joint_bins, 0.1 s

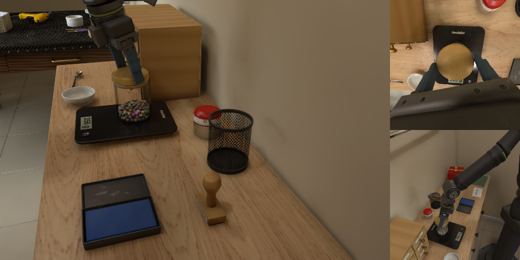R joints 11 29 97 -8 41 24, 544 -117 132, 22 -13 -97, -50 -87 0, 80. Camera -2 -553 376, 78 39 -49, 46 -89 2

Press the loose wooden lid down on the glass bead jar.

128 128 128 128 128 128 183
